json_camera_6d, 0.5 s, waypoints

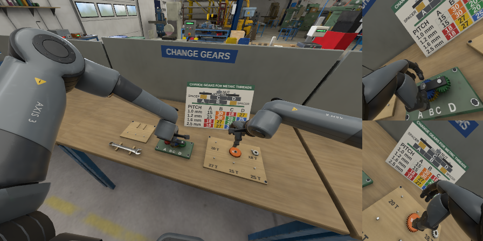R 259 87 595, 0 74 67, 12 -67 73, 60, tips 17 8 124, 27 85 124, 6 84 125, -13 40 66. L -38 110 686, 2 73 68, -5 68 -73, 16, tips 17 -23 107, 26 -69 109, 6 -44 69, -13 -41 61. Base. Head 7 42. Camera 602, 0 -74 -67
{"right": {"position": [0.259, 0.087, 0.595], "rotation": [-0.993, -0.078, 0.088, 0.118, -0.670, 0.733], "gripper": 0.060, "thumb": [0.017, 0.008, 0.124], "index": [0.027, 0.085, 0.124], "middle": [0.006, 0.084, 0.125], "ring": [-0.013, 0.040, 0.066]}, "left": {"position": [-0.038, 0.110, 0.686], "rotation": [0.998, 0.023, -0.050, -0.052, 0.684, -0.727], "gripper": 0.016, "thumb": [0.017, -0.023, 0.107], "index": [0.026, -0.069, 0.109], "middle": [0.006, -0.044, 0.069], "ring": [-0.013, -0.041, 0.061]}, "base": [0.000, 0.000, 0.000], "head": [0.122, 0.734]}

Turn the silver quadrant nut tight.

{"right": {"position": [0.259, 0.087, 0.596], "rotation": [-0.993, -0.077, 0.090, 0.118, -0.668, 0.734], "gripper": 0.060, "thumb": [0.017, 0.008, 0.124], "index": [0.027, 0.085, 0.124], "middle": [0.006, 0.084, 0.125], "ring": [-0.013, 0.040, 0.065]}, "left": {"position": [-0.036, 0.111, 0.685], "rotation": [0.642, -0.534, 0.550, 0.766, 0.430, -0.478], "gripper": 0.018, "thumb": [0.018, -0.023, 0.107], "index": [0.026, -0.070, 0.109], "middle": [0.006, -0.044, 0.074], "ring": [-0.013, -0.040, 0.067]}, "base": [0.000, 0.000, 0.000], "head": [0.124, 0.734]}
